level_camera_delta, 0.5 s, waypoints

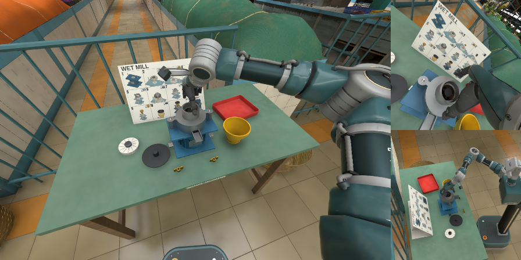R -21 337 450, 0 100 0, -30 0 96, 96, tips 15 -13 123, 24 102 126, 7 106 125, -10 41 65, -22 39 59. Base. Head -3 47. Camera 571, 0 74 67, 100 0 0

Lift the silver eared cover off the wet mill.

R500509499500500500495t500511501i500497499m500494500r500500500l500500500 B500500500 E500500
